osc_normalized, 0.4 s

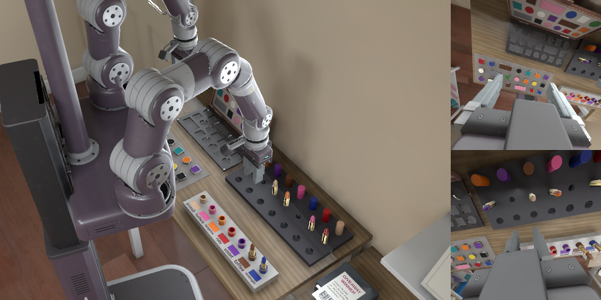R 386 -40 115, -1 -2 -100, 28 -96 1, 30. L 294 275 254, 1 0 -100, 35 -94 0, 94. Base. Camera -28 -1000 1260, 23 67 -71, 94 -33 -1

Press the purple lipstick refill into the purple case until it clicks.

[0.171, 0.438, -0.087, 0.000, 0.000, 0.000, 0.36, 0.000, 0.004, -0.001, 0.000, 0.000, 0.000, -1.00, 0.000, 0.000, 0.000]
